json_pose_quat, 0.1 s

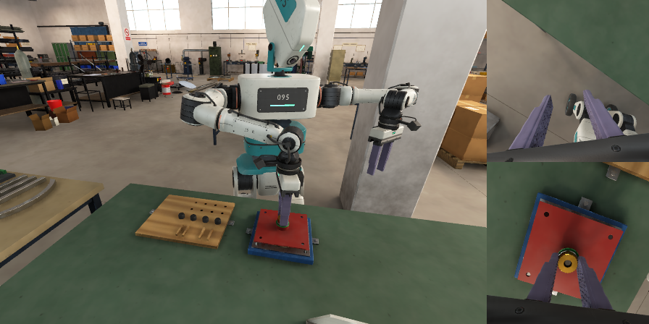R 500 -71 70, 0 0 -100, -99 12 0, 32. L 341 330 136, 0 0 -100, 42 -91 0, 54. Base. Camera 1061 -263 539, -90 10 -43, 11 99 1
{"right": {"position": [0.500, -0.071, 0.070], "rotation": [0.000, -0.663, 0.749, -0.001], "gripper": 0.032}, "left": {"position": [0.341, 0.330, 0.136], "rotation": [0.001, -0.977, -0.215, -0.001], "gripper": 0.054}, "base": [0.000, 0.000, 0.000]}

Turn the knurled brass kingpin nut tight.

{"right": {"rotation": [0.000, -0.666, 0.746, -0.001], "gripper": 0.042}, "left": {"position": [0.341, 0.330, 0.137]}}
